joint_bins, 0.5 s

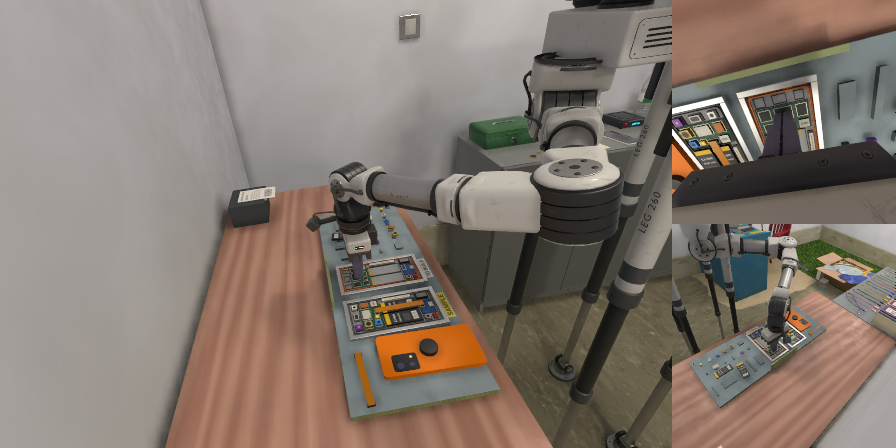R joints -62 90 99 115 94 81 -54, 680 38 34, 1 0 -100, 0 -100 0, 1. Torso joints 687. Base. Camera 750 642 544, -5 -85 -53, -99 12 -11

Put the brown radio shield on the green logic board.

136 132 124 148 125 131 126 56 128 128 128 128
